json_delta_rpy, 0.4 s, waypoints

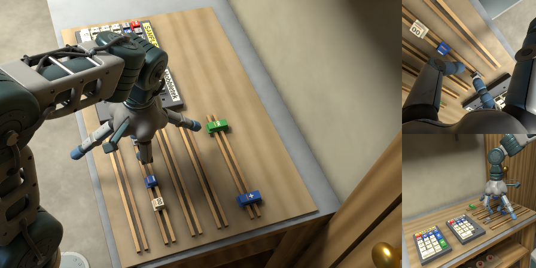R 410 190 73, -1 7 -100, -24 97 8, 30, tips 0 -25 157, 124 0 138, 0 25 157, -124 0 138. Camera 406 -336 865, 14 56 -82, 99 -10 10

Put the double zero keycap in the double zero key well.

{"arm": {"position": {"x": 27.9, "y": -91.1, "z": -4.9}, "rotation": {"roll": -3.8, "pitch": -0.8, "yaw": -0.1}, "thumb": {"thumb_x": 0.0, "thumb_y": -0.5, "thumb_z": 0.0}, "index": {"index_x": 0.1, "index_y": 0.0, "index_z": 0.3}, "middle": {"middle_x": 0.0, "middle_y": 0.1, "middle_z": 0.0}, "ring": {"ring_x": 0.2, "ring_y": 0.0, "ring_z": 0.4}}}
